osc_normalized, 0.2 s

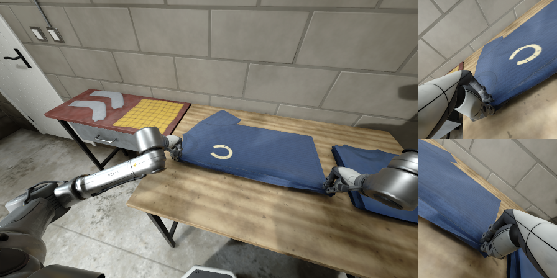R 485 -406 39, 1 0 -100, 99 -14 1, 0, tips 17 42 134, 26 55 136, 6 56 136, -11 52 132. L 566 209 40, 1 -1 -100, -99 13 -1, 0, tips 17 -39 135, 26 -54 136, 9 -57 136, -11 -52 132. Base. Head 7 44. Camera 136 9 584, 72 9 -69, 13 -99 0

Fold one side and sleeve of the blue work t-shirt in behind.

[-0.057, 0.014, -0.044, -0.004, -0.038, 0.001, 1.00, 0.000, 0.000, 0.000, 0.000, 0.000, 0.000, 0.000, 0.000, 0.000, 0.000, 0.000, 0.000, -0.058, 0.002, -0.046, -0.005, -0.045, 0.001, 1.00, 0.000, 0.000, 0.000, 0.000, 0.000, 0.000, 0.000, 0.000, 0.000, 0.000, 0.000, 0.000, 0.000, 0.000, 0.000, 0.000, 0.000]
